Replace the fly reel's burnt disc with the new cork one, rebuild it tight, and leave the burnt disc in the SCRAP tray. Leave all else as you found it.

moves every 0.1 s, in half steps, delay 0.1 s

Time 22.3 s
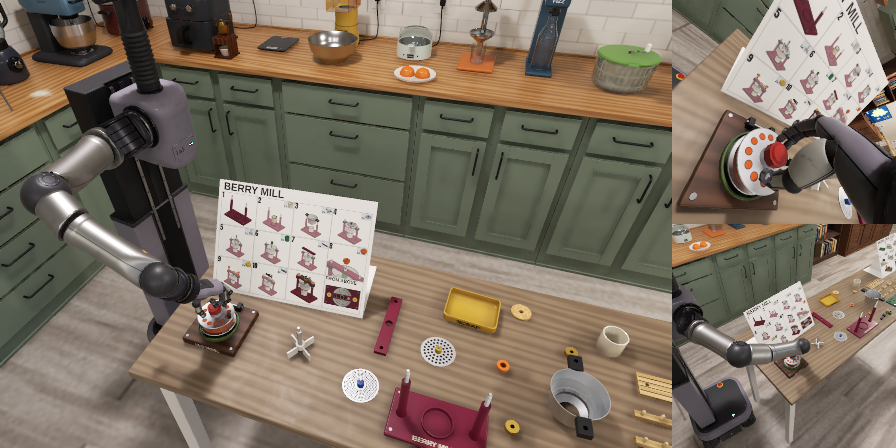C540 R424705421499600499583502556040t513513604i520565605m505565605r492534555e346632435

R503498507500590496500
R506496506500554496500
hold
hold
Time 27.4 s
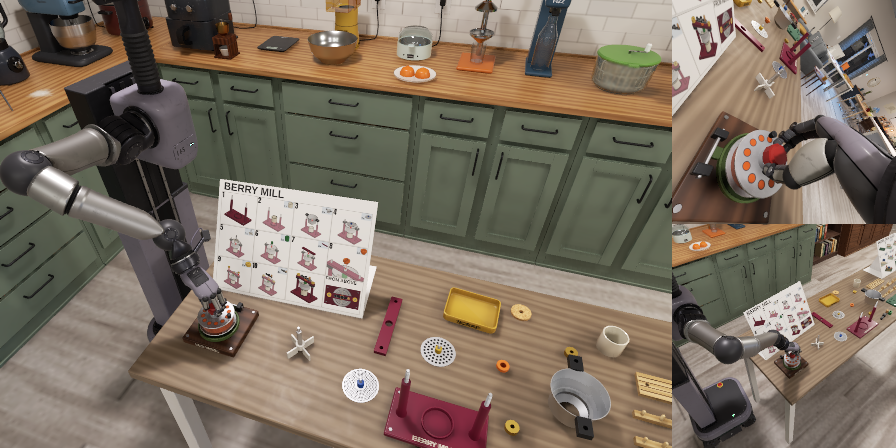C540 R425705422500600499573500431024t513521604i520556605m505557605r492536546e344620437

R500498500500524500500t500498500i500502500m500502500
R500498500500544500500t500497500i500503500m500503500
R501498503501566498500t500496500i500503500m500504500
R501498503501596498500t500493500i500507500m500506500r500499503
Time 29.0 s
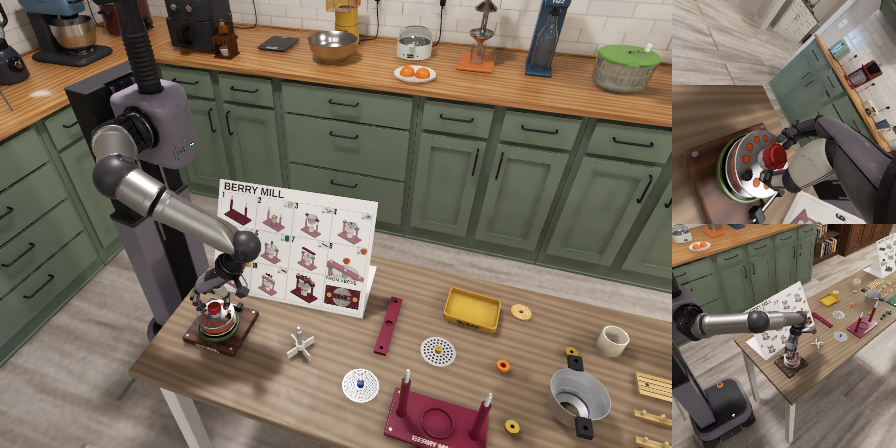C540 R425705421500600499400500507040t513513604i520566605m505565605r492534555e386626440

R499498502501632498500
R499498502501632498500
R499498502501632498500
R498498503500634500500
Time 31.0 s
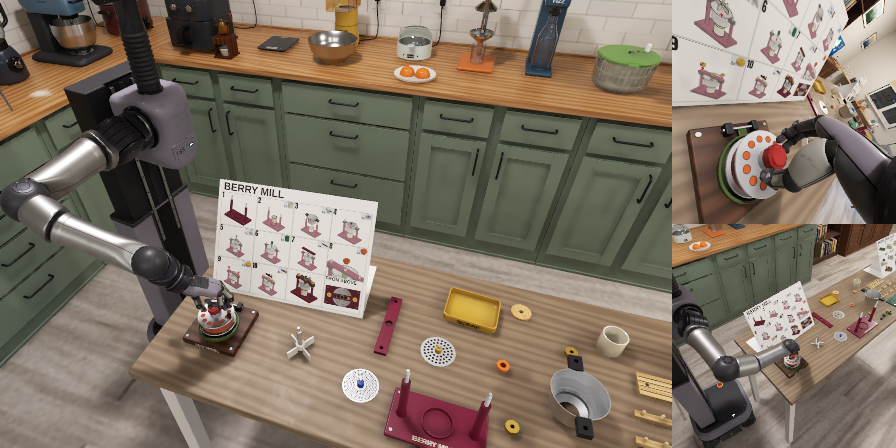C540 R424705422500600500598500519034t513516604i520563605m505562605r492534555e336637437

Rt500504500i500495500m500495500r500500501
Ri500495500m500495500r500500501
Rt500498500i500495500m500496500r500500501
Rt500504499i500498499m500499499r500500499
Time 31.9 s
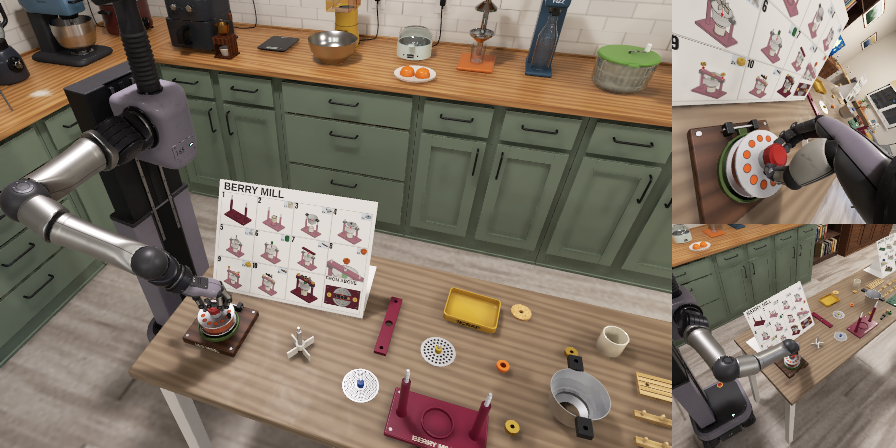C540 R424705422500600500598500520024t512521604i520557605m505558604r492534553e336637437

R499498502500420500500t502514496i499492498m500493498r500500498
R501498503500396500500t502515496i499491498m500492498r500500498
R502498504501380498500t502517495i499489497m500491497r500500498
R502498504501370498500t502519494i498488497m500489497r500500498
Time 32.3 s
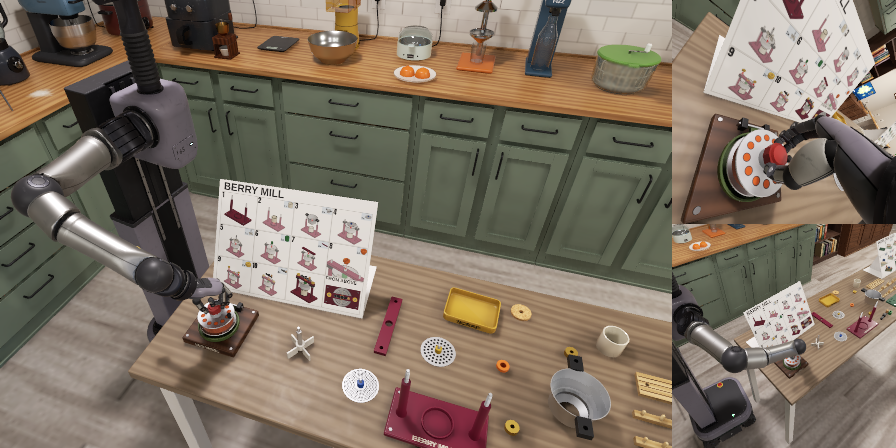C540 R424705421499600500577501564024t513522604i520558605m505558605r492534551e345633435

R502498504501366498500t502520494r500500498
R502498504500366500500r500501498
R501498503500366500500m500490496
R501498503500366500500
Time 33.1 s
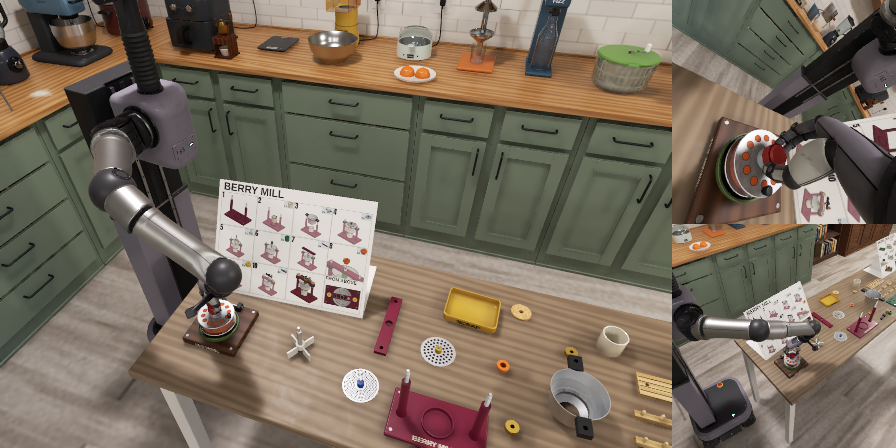C540 R425705422501600500425500566023t514521604i519557605m504556605r492536547e385631439

R499498502499366502500
R499498502500366500500t498521493m501492497r500501499
R499498502498366499500
R499498502498366499500
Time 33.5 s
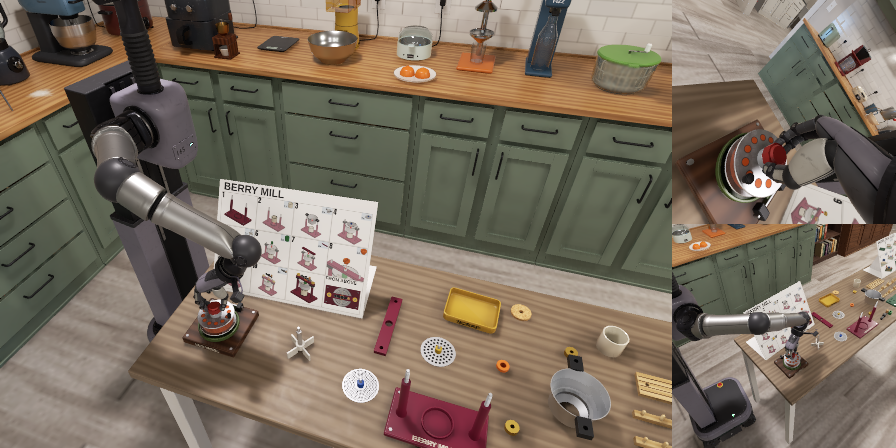C540 R425705422500600501400500500023t514521604i519557605m505557605r492536547e386627440

R499498502498366499500
R499498502500366500500
R499498502500366500500
R499498502500368500500
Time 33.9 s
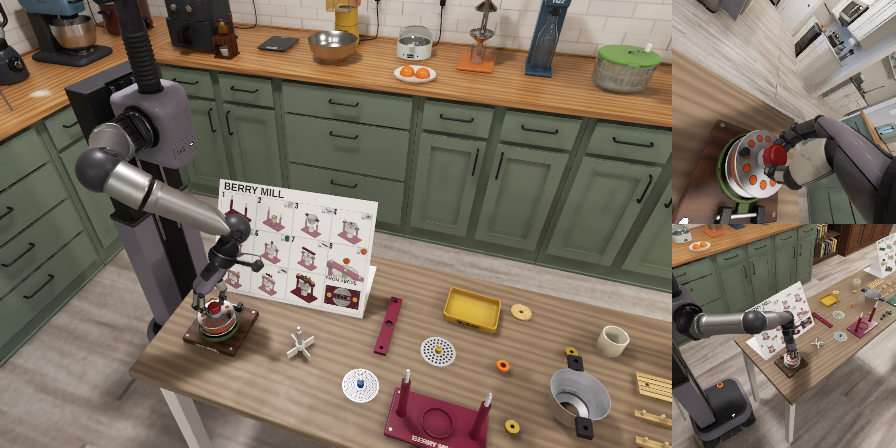C540 R425705422500600500433500426024t512521604i519557605m506557605r492537546e380620439

R499498502501368498500
R499498502501368498500
R499498502500368500500
R499498502500368500500
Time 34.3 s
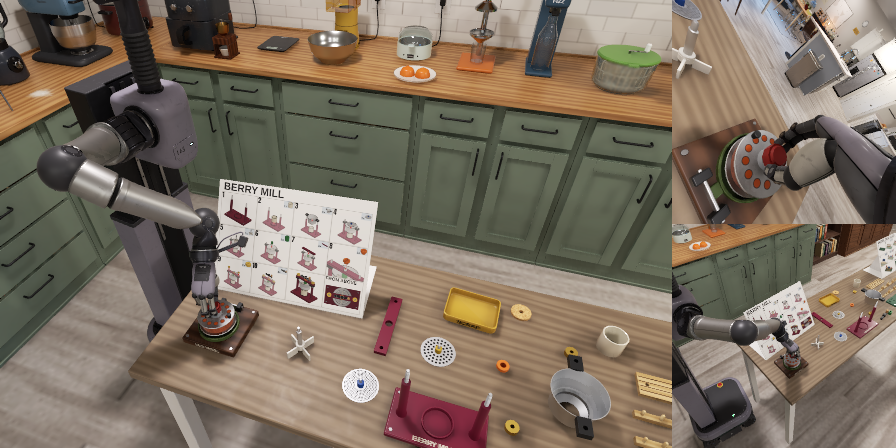C540 R425705422500600500508500400024t511521604i519557605m506557605r492537546e363617437

R499498502500370500500
R501498503499404497500
R501498503499448497500
hold
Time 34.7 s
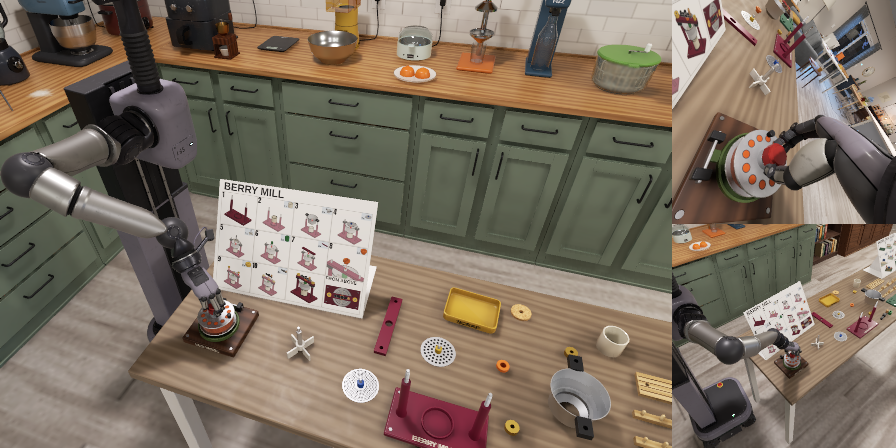C540 R424705422500600499572500431024t512521604i519557605m506557605r492537546e343621437

Rt502520494i499490497
Rt501515496i500493498m499493498
Rt501513497i500494498m499494498
R500498500500502500500t500505499i499497499m500497499
R500498500500506500500t500499500i499500500m501500500
R499498502500512500500t500498500i499502500m501502500
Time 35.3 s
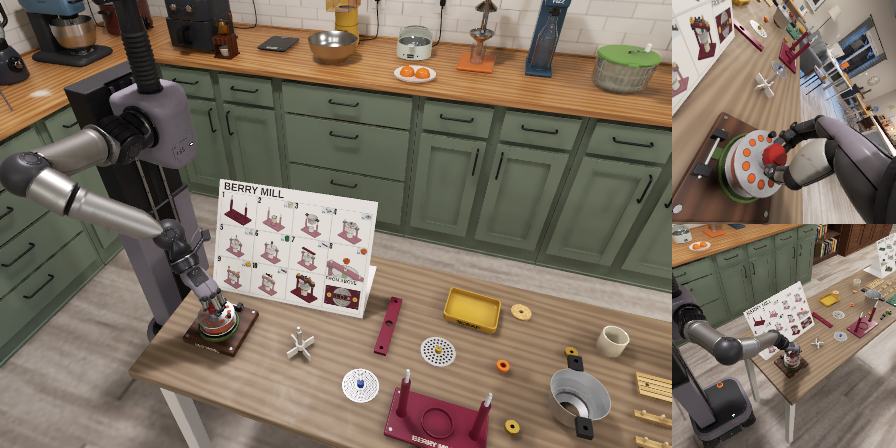C540 R424705422500600500573500431024t512520604i520557605m505557605r492537546e343621437

R499498502500518500500t500498500i500503500m500503500
R501500503500538500500t500497500i500504500m500504500
R501500503500562500500t500494500i500507500m500507500r500499503
R501500503500590500500t501495500i500505500m500505500r500498505
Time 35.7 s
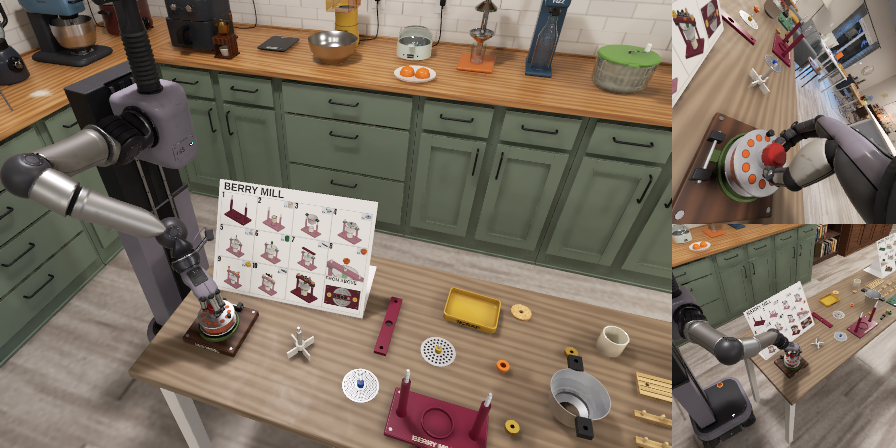C540 R424705421500600500564500423030t512518604i520560605m506560605r492537546e345621437

R502498501500612500500r500498506
R503498502500626500500r500498506
R502498504498632499500r500499504
R501498505498634499500
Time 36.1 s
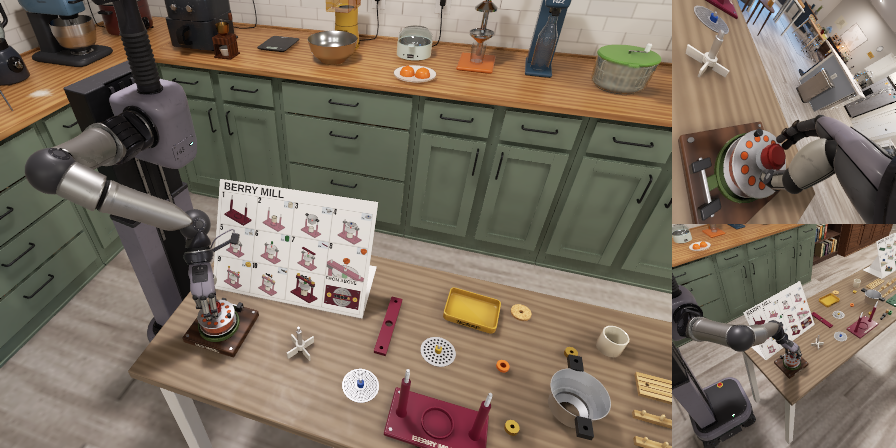C540 R424705421500600501496501400040t512513604i520565605m506565605r492534553e366617437

R500498504500634500500r500500501
R501498503500634500500r500500501
R501498503500634500500
R502498504500632500500
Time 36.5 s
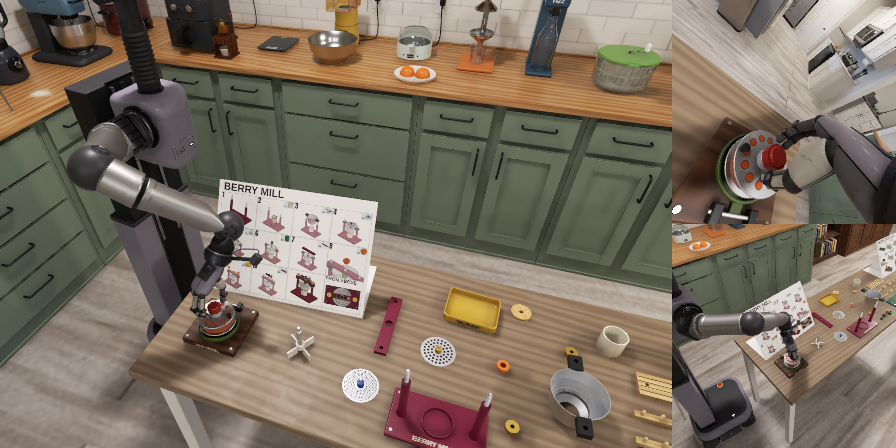C540 R424705421501600500423500436040t512513604i520565605m506565605r492534555e381620440

R501498505500632500500
R500498504502632501500
R499498502500634500500
R499498502500634500500
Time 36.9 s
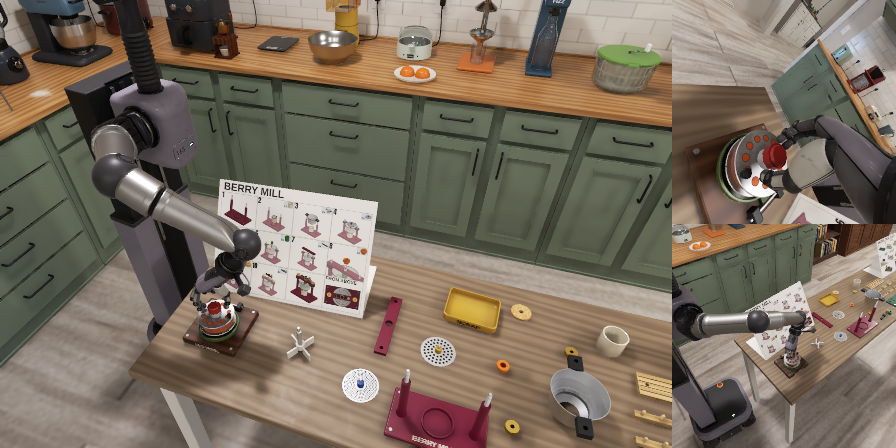C540 R425705422500600500401500513040t512513604i520565605m506565605r492534555e387627440

R499498502500632500500
R499498502501632498500
R499498502501632498500
R499498502500634500500
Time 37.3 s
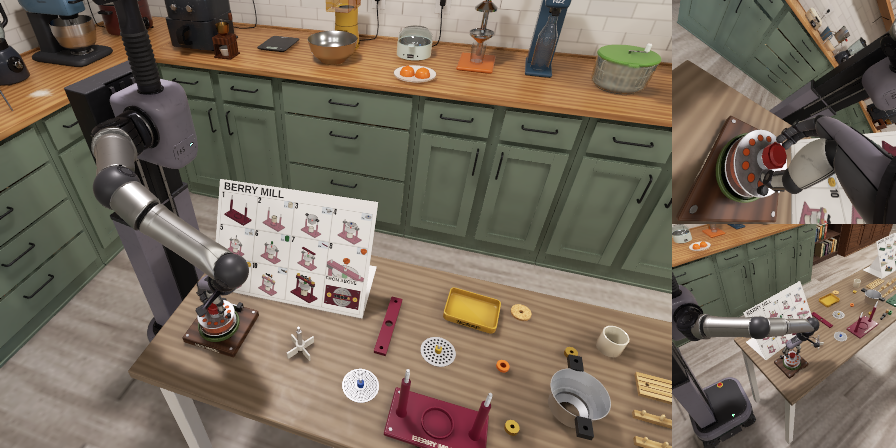C540 R425705422500600500443500582040t512513604i520565605m506565605r492534555e381632437

R498498503500634500500
R498498503500634500500
R498498503501634498500
R498498503501634498500
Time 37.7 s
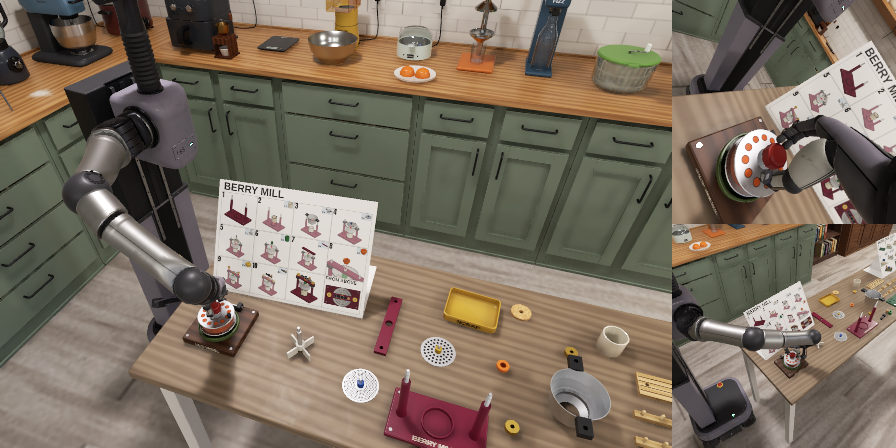C540 R425705421500600499512501599040t512513604i520565605m506565605r492534555e369631434

R498498503500632500500
R500498504500624500500
R501498505501614498500
R503498507499596497500
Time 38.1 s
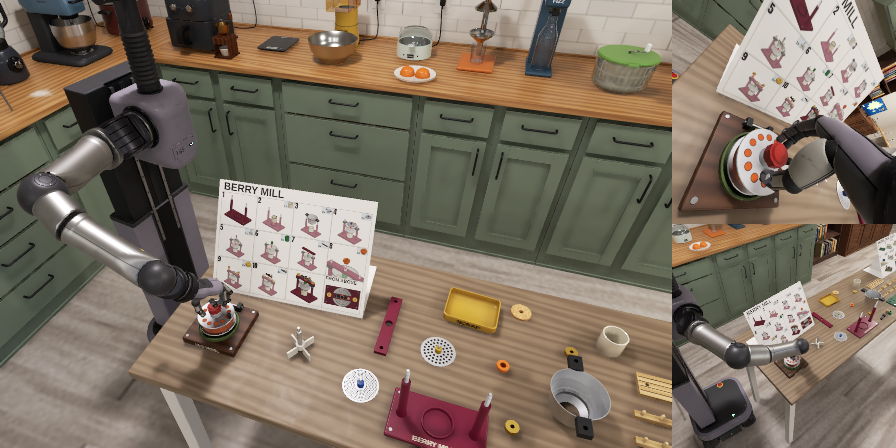C540 R424705421499600499585501552040t512513604i520565605m506565605r492534555e342633435

R504496505500562496500
hold
hold
hold
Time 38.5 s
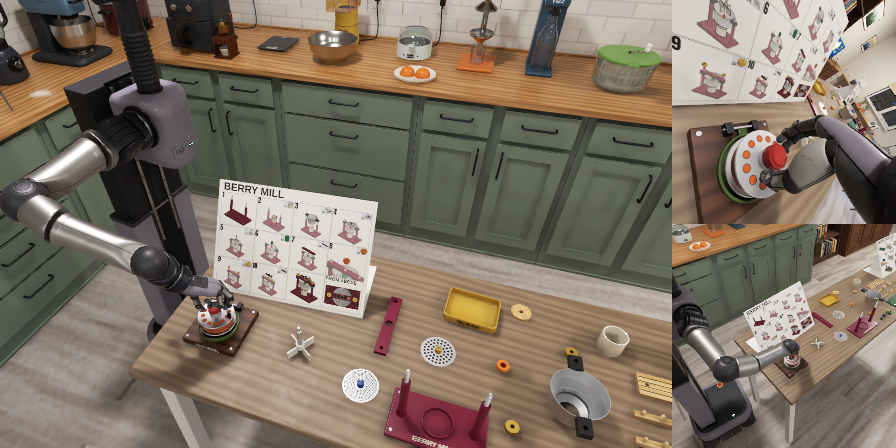C540 R424705422501600500598499519040t512513604i520565605m506565605r492534555e335637437

hold
Rt500506500i500494500m499494500
Rt500504500i500496500m499496500
Rt501508499m500497499r500500499
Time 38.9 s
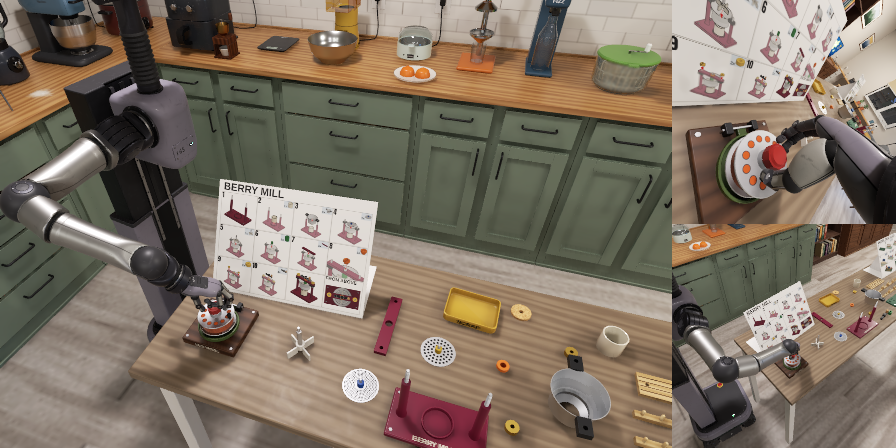C540 R424705422501600500598499519033t513516604i520562605m505562605r492534555e335637437

Rt500503500i500496500m500496500r500501500
Rt500503500i500495500m500495500r500501500
Rt500497501r500500501
Rt500501500i500499500m500499500
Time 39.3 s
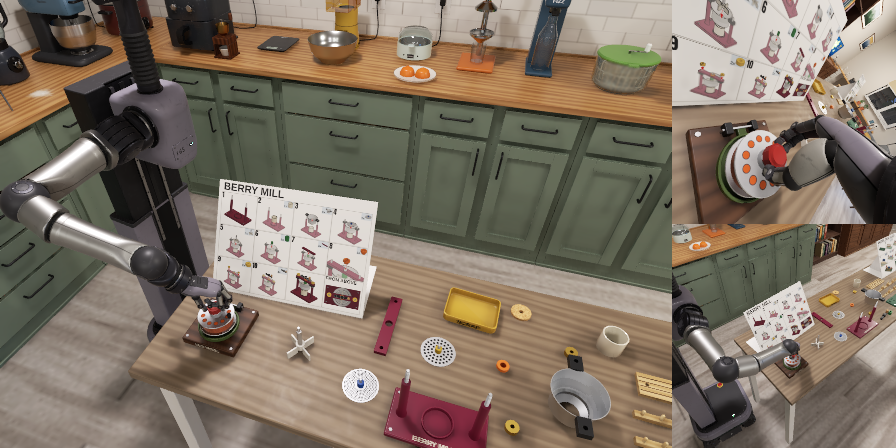C540 R425705422501600500598499519028t513518604i520558606m505559605r492534555e335637437

Rt501509499i500496499m500497499r500500499
Rt501517496i499493498m500493497r500500497
Rt501520494i499490497m500491496
R501500503499490502500
R499498502499458502500t502519494i499488497m500489497r500500498e530482490
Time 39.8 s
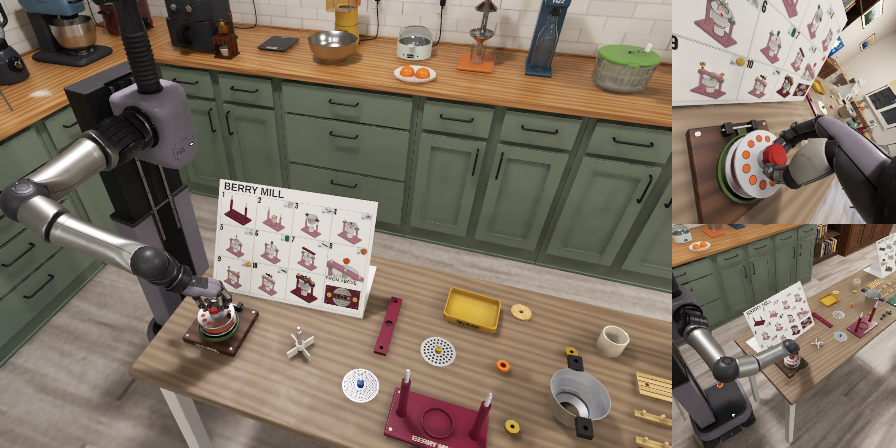C540 R424705421501600500598499519024t513521604i520558605m505558605r492534553e336637437

R499498502499426502500r500500498
R501498503502398501500t502519494r500500498
R501498503501382498500t502520494i498487496m499488496r500500498
R501498503501372498500r500500498
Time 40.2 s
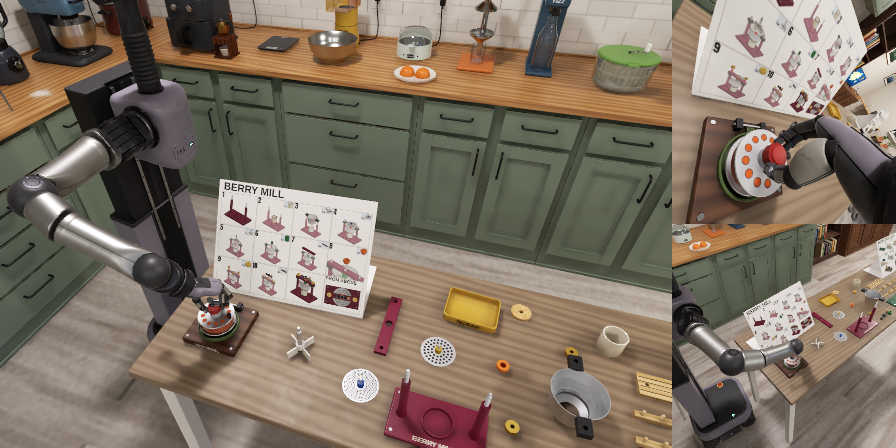C540 R424705421499600499585501553024t513522604i521558605m505558605r492534551e344633435

R500498504501368498500r500500498
R501498503500366500500r500501498
R501498503500366500500
R501498503499366502500
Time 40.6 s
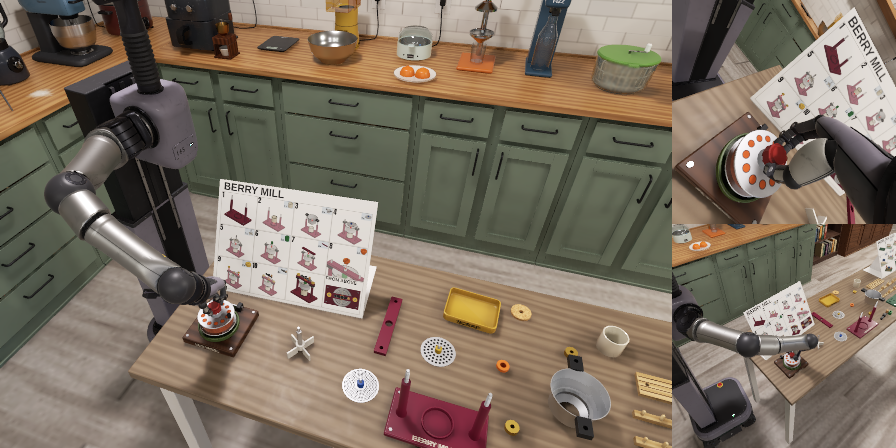C540 R424705421501600500511500599023t513521604i520558605m504557605r492535549e371631435

R501498503499366502500r500501499
R501498503499368502500
R501498503500368500500
R499498502500368500500
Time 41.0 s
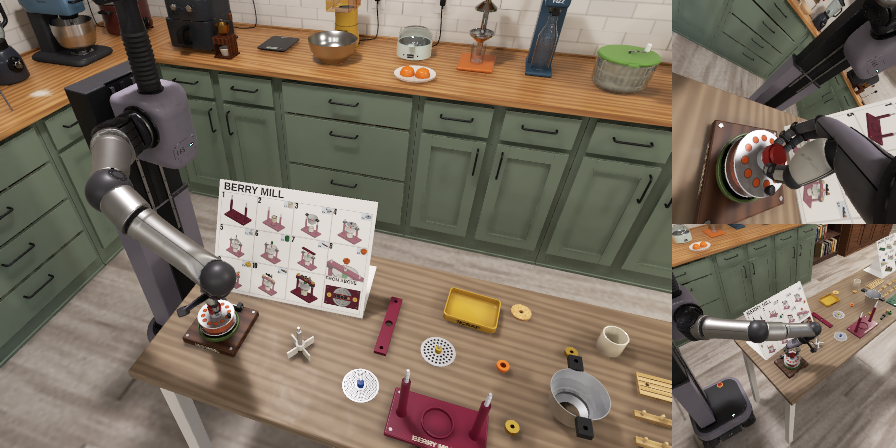C540 R425705422500600500434500575023t513521604i520557605m504557605r492536548e385631439

R499498502500368500500
R499498502499368502500
R499498502500368500500
R499498502500368500500
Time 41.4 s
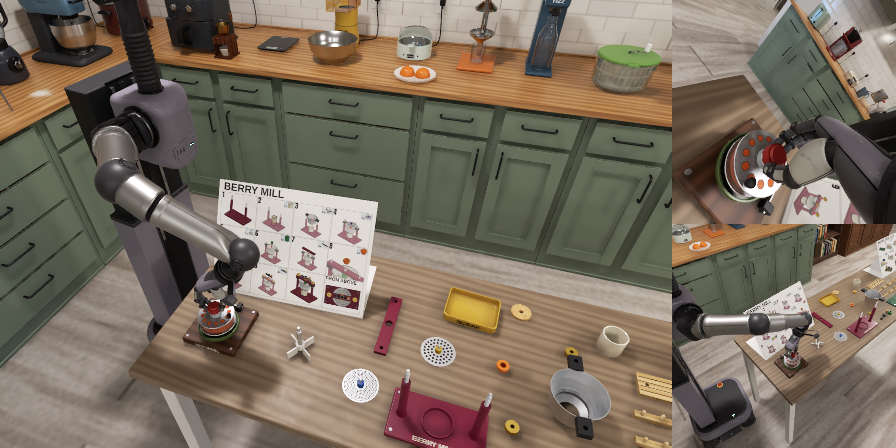C540 R424705422500600500400500503023t513521604i520557605m504556605r492536547e386625440

R500498500500368500500
R500498500500368500500
R502498501500368500500
R502498501498368499500
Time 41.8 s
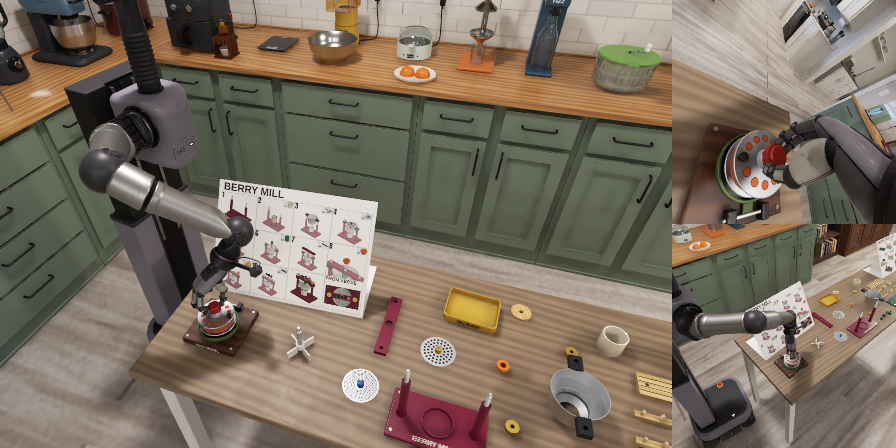C540 R424705422500600500423500436023t513521604i520557605m504556605r492536547e380620439

R501498503498368499500t501522493m501491496r500501499
R501498503500368500500
R501498503500368500500
R501498503500368500500
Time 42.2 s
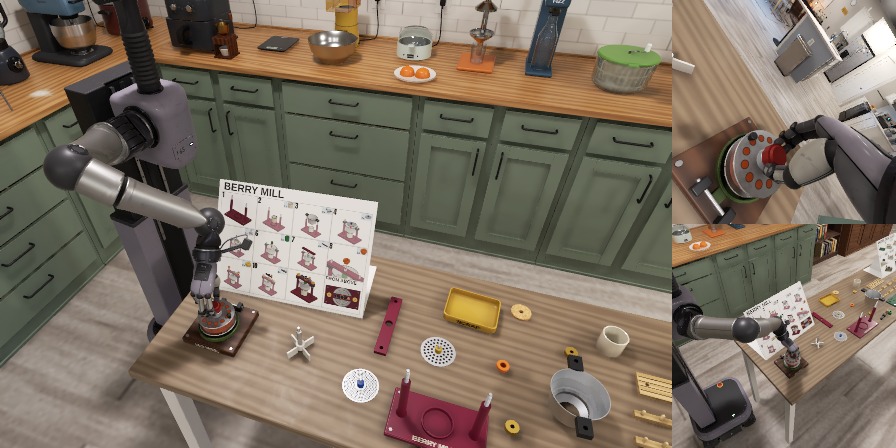C540 R424705421500600500494500400023t513521604i520557605m505557605r492537547e364617437

R501498503498368499500
R501498503498396499500
R501498503498440499500
hold
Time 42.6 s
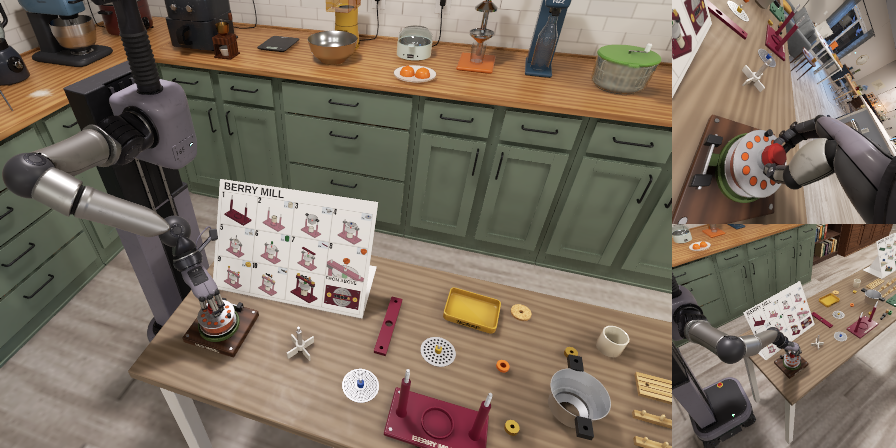C540 R424705422501600500570500428023t512521604i520557605m506557605r492537547e343621437

hold
hold
Rt503520493i498489497
R501498503500504500500t501510498i499495499m500495499
R501498503500508500500t500499500i500501500m499500500
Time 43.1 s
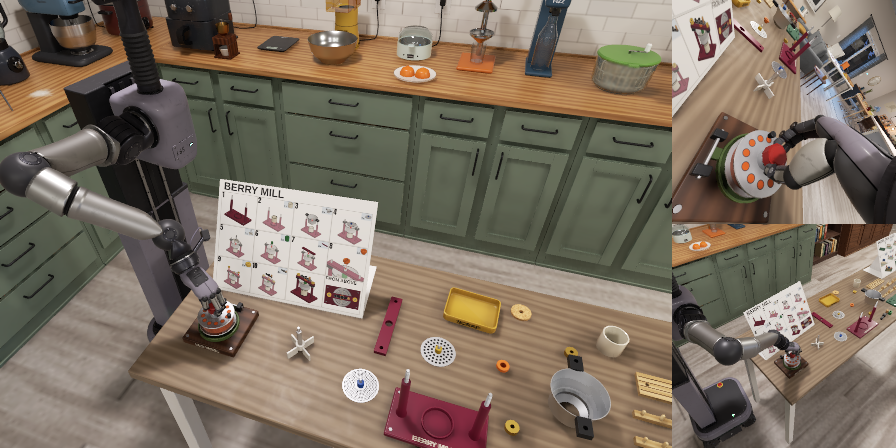C540 R424705422500600500573500432023t512521604i520557605m506557605r492537547e343621437

R501498503500514500500t500498500i500502500m500502500
R499498502500522500500t500497500i500503500m500503500
R499500502500542500500t500497500i500503500m500504500
R500500500499566502500t501493500i500506500m500507500r500499502
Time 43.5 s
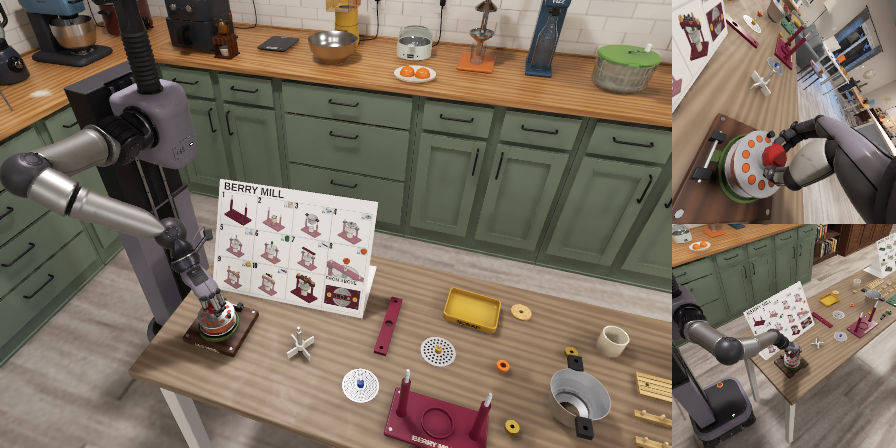C540 R424705422500600500568500426028t511519604i520559605m505560605r492537547e344621437

R502498501499592502500t501495500m500505500r500499504
R503498502500610500500r500499504
R502498504498620499500r500499504
R502498504498624499500r500499504
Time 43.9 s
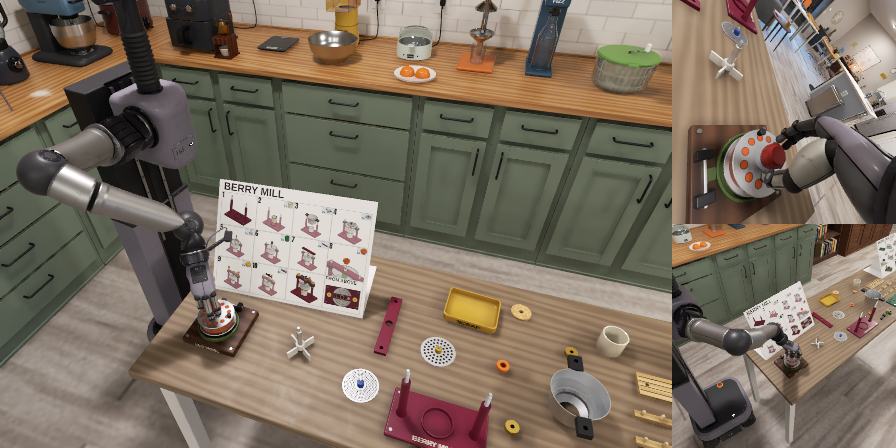C540 R424705421500600501514501401039t512513604i520565605m505565605r492536550e361617437

R502498504500626500500r500499504
R501498503500626500500r500499503
R500498504500626500500r500499502
R500498504500624500500
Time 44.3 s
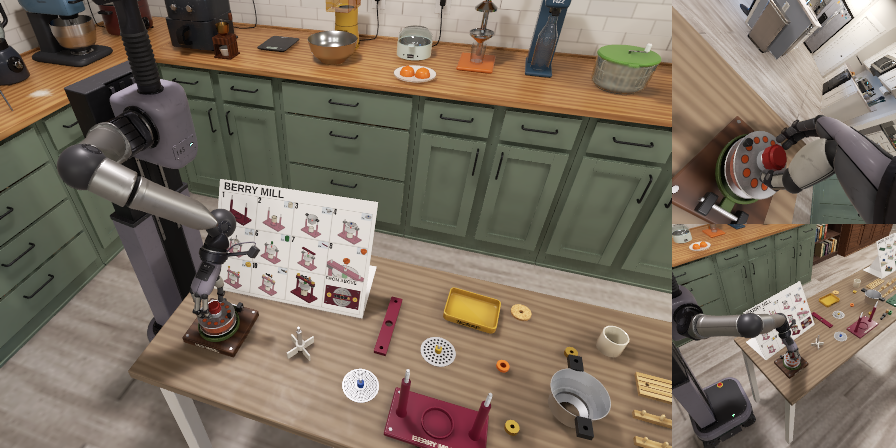C540 R424705421501600500448500414040t512513604i520565605m505566605r492534554e375618438

R500498504500624500500
R501500503500624500500
R501500503500626500500
R501498503500626500500
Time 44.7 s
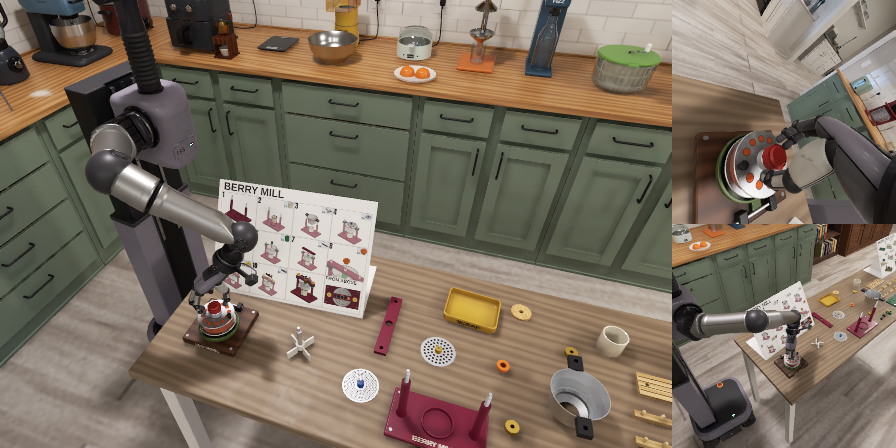C540 R425705421501600500401500485040t512513604i520565605m505566605r492534555e386624440

R501498503500624500500
R499498502500624500500
R498498503500624500500
R496498502501626498500
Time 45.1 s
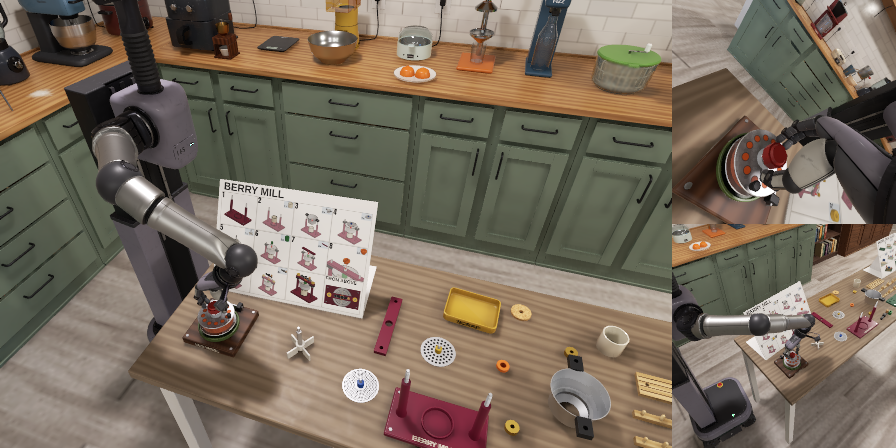C540 R425705422500600499414500551040t512513604i520565605m505566605r492534555e386629440

R499498502501624498500
R499498502500624500500
R499498502500626500500
R498498503500626500500
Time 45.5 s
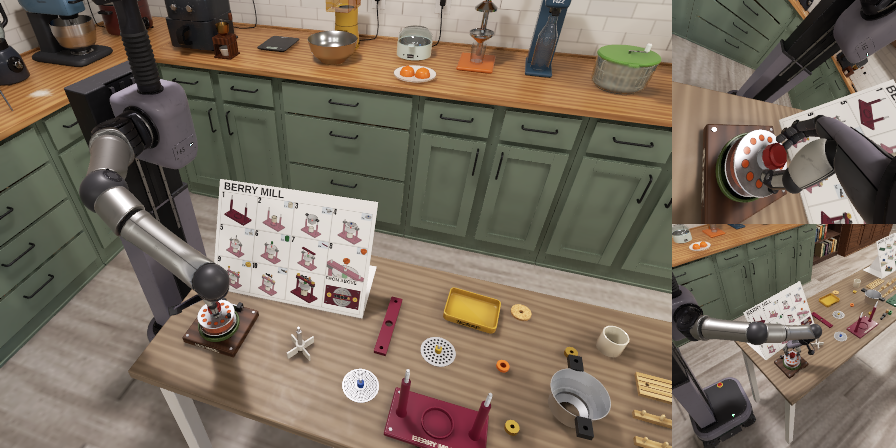C540 R425705421500600499483501599040t512513604i520565605m505566605r492534555e373631435

R498498503501626498500
R498496503501626498500
R498498503501626498500
R500498504501618498500
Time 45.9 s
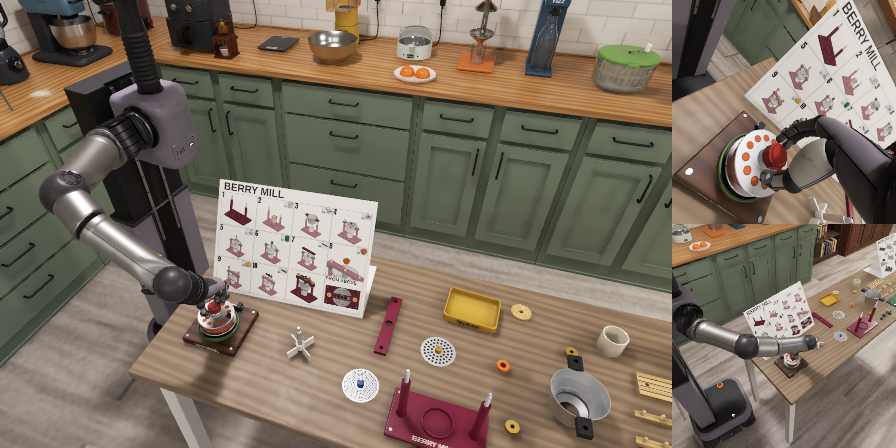C540 R424705421500600499550501587040t512513604i520565605m505566605r492534555e358630434

R501498505501582498500
R504496505
hold
hold
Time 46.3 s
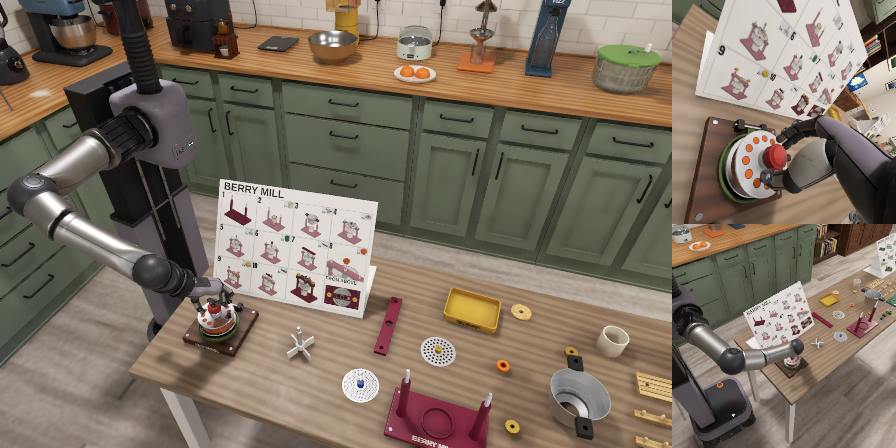C540 R424704422500600500588500548040t512513604i520565605m505566605r492534555e343633435

hold
Rt500504500i500496500m500495500
Rt500508500i500492500m500492500
Rt501506499i499497500m500497499
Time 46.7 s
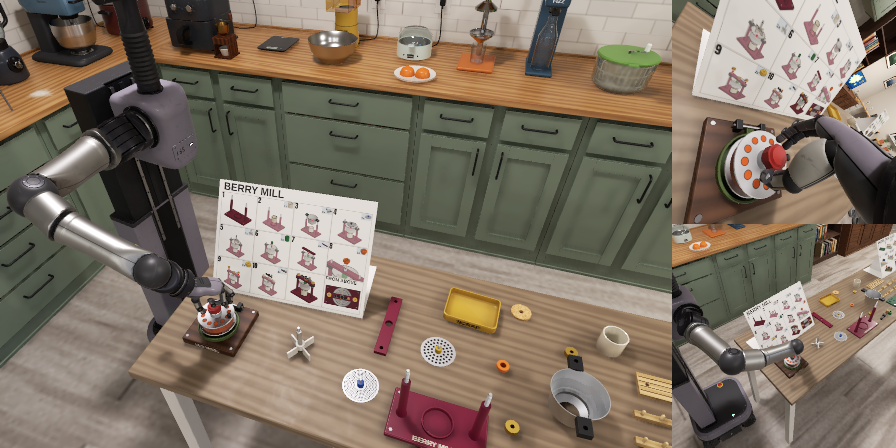C540 R424705422500600500588500548037t512514604i520563605m505563605r492534555e342633435

Rt500502500i500498500m500497500
Rt500499500i500495500m500495500
Rt501507499i500495499m500495499r500500499
Rt501516496i499492498m500492497r500500498
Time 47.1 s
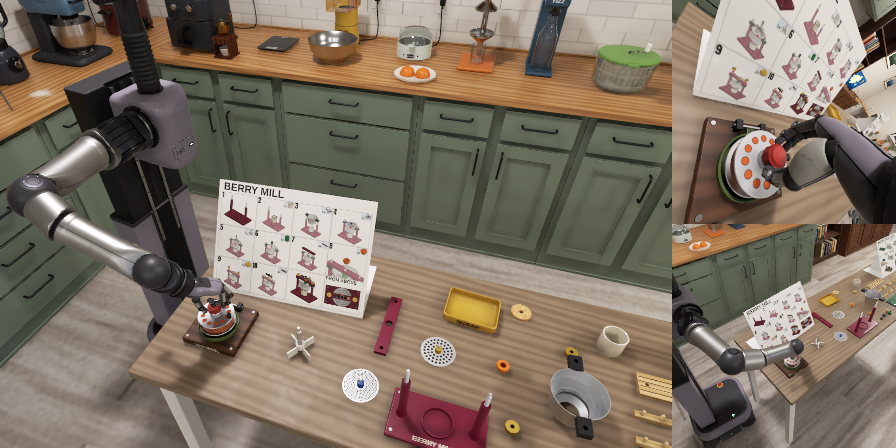C540 R424705422500600500588500548028t512517604i520558605m505558605r492534555e343633435

Rt502523494i498491497m499490496
R499498502500494500500t501515497i499495499m499494498r500500497
R499498502500456500500i499494499m500493498
R500498500500412500500i499493499r500500498
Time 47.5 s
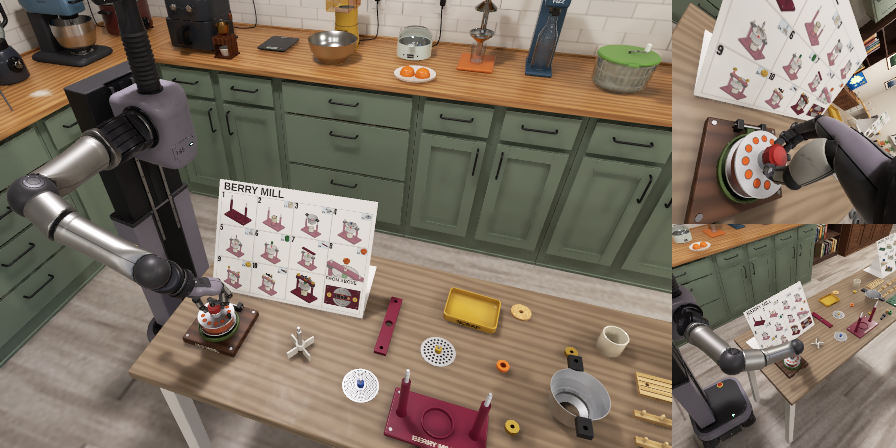C540 R424705422500600500587500550024t513521604i520557605m505557605r492534552e343633435

R502498501500382500500t500514496i499491498m500491497r500500498
R502498504500372500500t500516495i499490497m500490496r500500498
R502498504500370500500t500518495i499489497m499489496r500500498
R502498504500370500500t500520494r500500498
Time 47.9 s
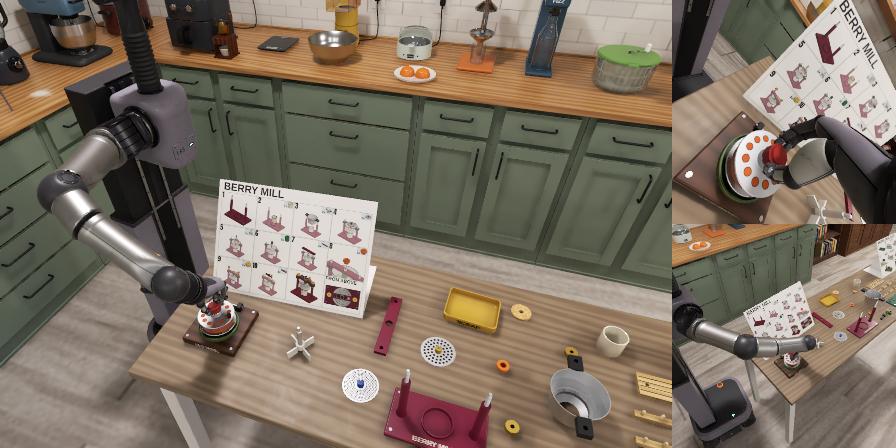C540 R424705421500600499525500597024t513521604i520557605m505557605r492534550e365630434

R501498503500370500500r500501498
R501498503500370500500m500490496
R501498503500368500500
R501498503499368502500
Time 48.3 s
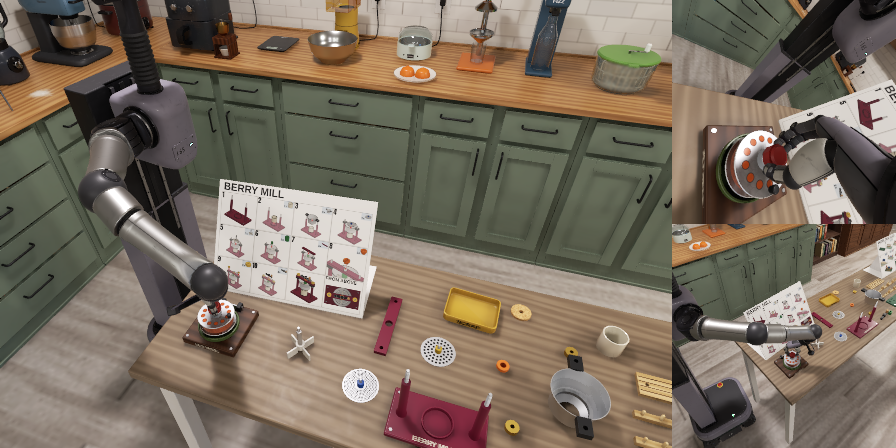C540 R424705421501600500456500590023t513521604i520556605m505557605r492535548e378631436

R501498503499368502500r500501499
R501498503497370501500
R501498503498370499500
R501498503498370499500
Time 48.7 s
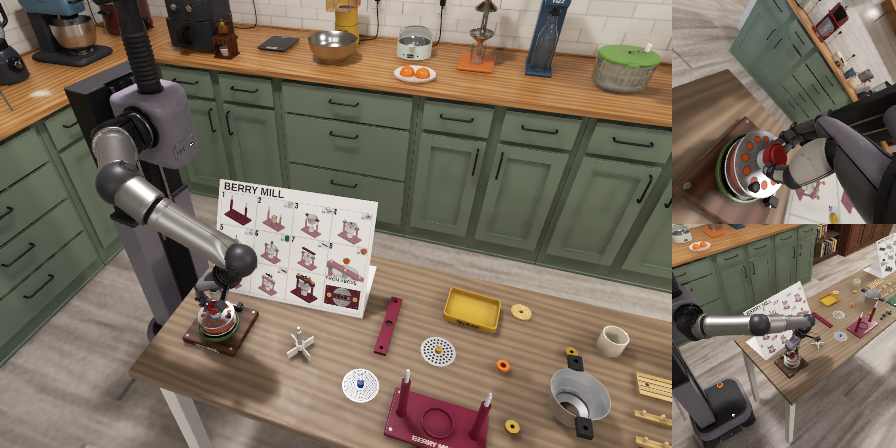C540 R424705421500600500402500521023t513521604i520556605m505557605r492536547e387627440

R501498503500368500500
R501498503500368500500
R499498502498368499500
R499498502498368499500
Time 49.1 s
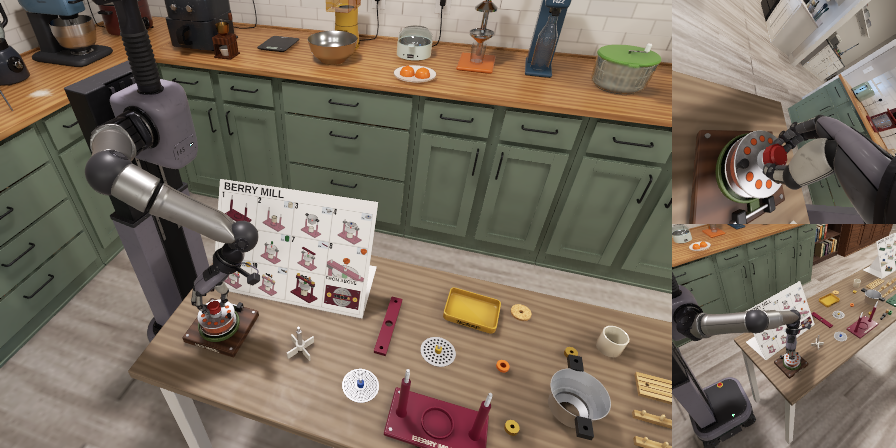C540 R425705421500600500417500444023t513521604i520556605m505557605r492536547e382620440

R498498503500368500500e422480483
R498498503500370500500
R499498502501370498500
R498498503501370498500
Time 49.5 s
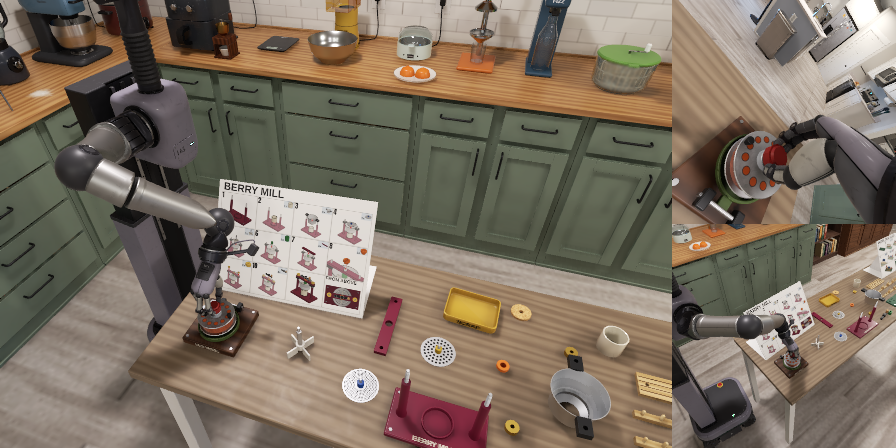C540 R425704421500600500483500401023t512520604i520556605m505557605r492536547e367617437

R498498503500370500500
R498498503500376500500
R500496504499414497500t500521493m500491497r499501500e410534502
R501492503499456497500
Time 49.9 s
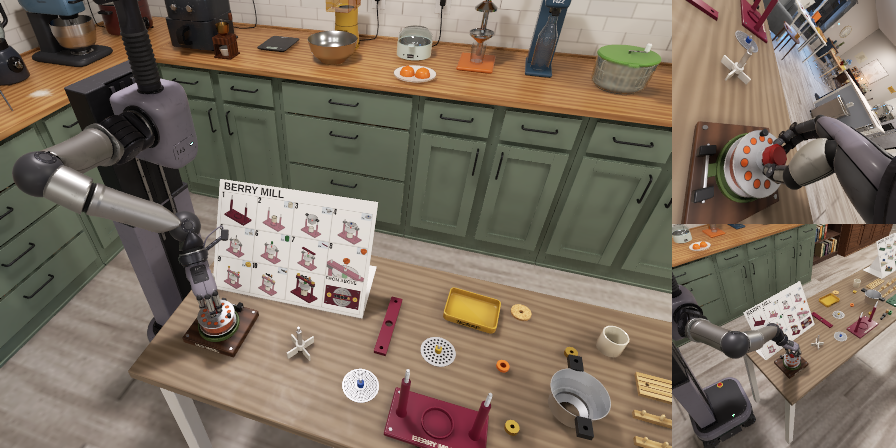C540 R425704422500600500553500415023t513520604i520556605m505557605r492536547e347622436

R501484503
R501474503
R501464503
R499460502t501516495i498492497e482496506
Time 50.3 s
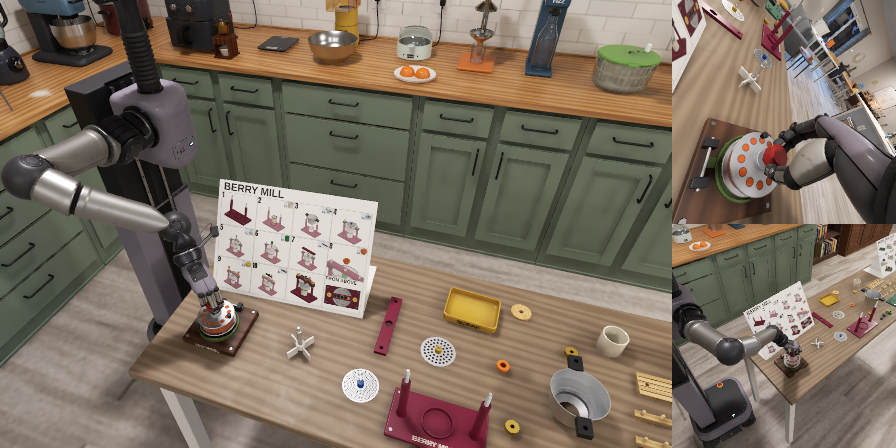C540 R424700422500600500558499419023t511521604i520556605m505558605r491537547e343622437

R499472502t501513496i499494498m500492497
R501484503
hold
Rt502514497
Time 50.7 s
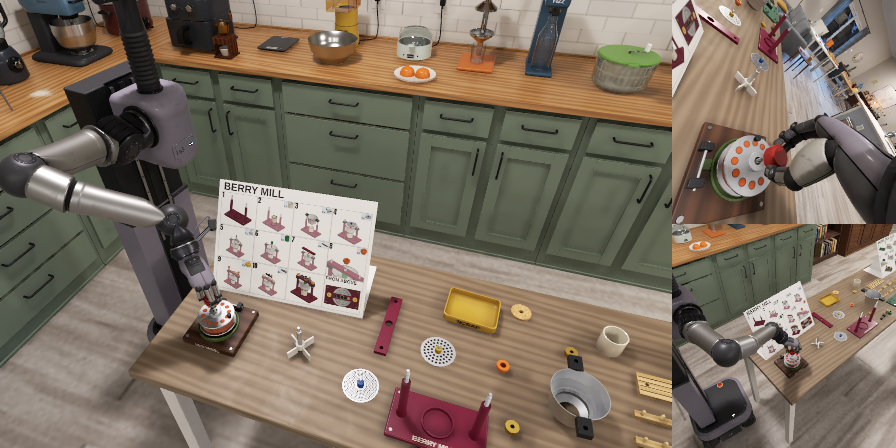C540 R424697422500600500558500419024t510520604i520556605m505557605r491537547e341621437

hold
hold
hold
R502500501
hold
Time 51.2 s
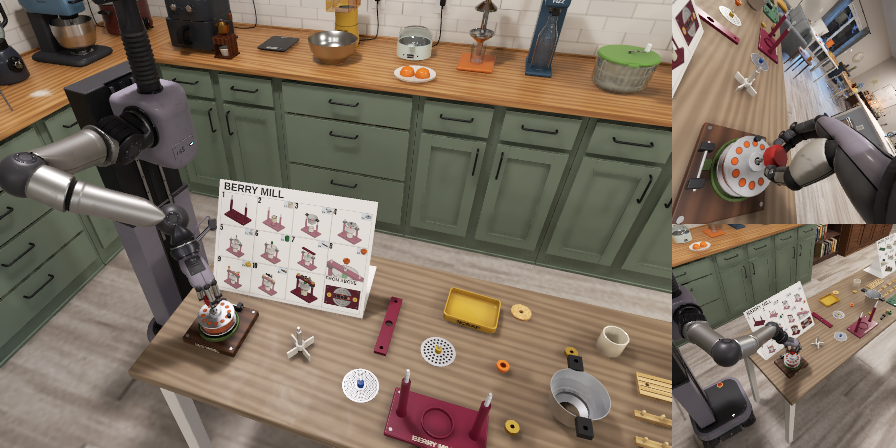C540 R424697422500600500558500419024t511520604i520556605m505557605r491537547e342621437

Rt503515497
hold
hold
R513492501500510500500
